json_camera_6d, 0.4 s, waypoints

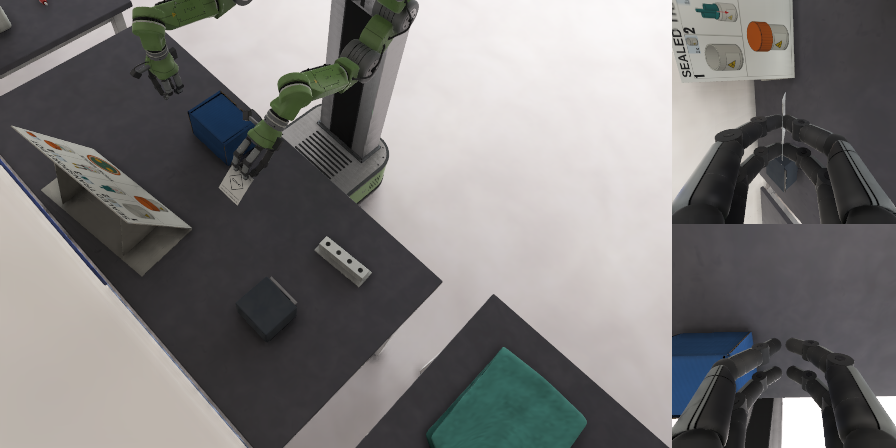R -500 -399 1543, -8 46 89, -71 -65 27, 4, tips 19 -10 146, 18 10 147, -18 10 147, -18 -11 147. L -244 -140 1366, -56 76 33, 42 -9 90, 0, tips 18 3 146, 18 -8 146, -18 -7 146, -18 4 145. Base. Camera 1372, 9 -45 -89
{"right": {"position": [-0.500, -0.399, 1.543], "rotation": [-0.699, 0.606, -0.379, -0.710, -0.651, 0.268], "gripper": 0.004, "thumb": [0.019, -0.010, 0.146], "index": [0.018, 0.010, 0.147], "middle": [-0.018, 0.010, 0.147], "ring": [-0.018, -0.011, 0.147]}, "left": {"position": [-0.244, -0.140, 1.366], "rotation": [-0.713, -0.650, 0.265, 0.417, -0.089, 0.904], "gripper": 0.000, "thumb": [0.018, 0.003, 0.146], "index": [0.018, -0.008, 0.146], "middle": [-0.018, -0.007, 0.146], "ring": [-0.018, 0.004, 0.145]}, "base": [0.000, 0.000, 0.000]}

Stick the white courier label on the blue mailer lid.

{"right": {"position": [-0.440, -0.381, 1.482], "rotation": [-0.699, 0.607, -0.378, -0.715, -0.593, 0.370], "gripper": 0.003, "thumb": [0.019, -0.010, 0.146], "index": [0.018, 0.009, 0.146], "middle": [-0.018, 0.010, 0.147], "ring": [-0.018, -0.010, 0.147]}, "left": {"position": [-0.284, -0.273, 1.442], "rotation": [-0.708, -0.656, 0.261, 0.338, 0.010, 0.941], "gripper": 0.000, "thumb": [0.018, -0.009, 0.139], "index": [0.018, 0.010, 0.137], "middle": [-0.018, 0.011, 0.137], "ring": [-0.018, -0.013, 0.137]}, "base": [0.000, 0.000, 0.000]}
